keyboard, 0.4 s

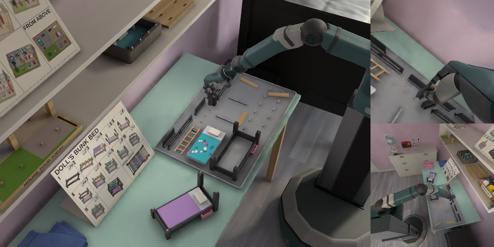R 106 1391 1410, -5 100 -8, -86 0 51, 4, tips 15 33 124, 16 60 125, 6 44 68. Base. Camera 1508, -1 75 66, 100 1 0

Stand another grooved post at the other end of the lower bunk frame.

> r75 x4 middle 0 0 -3
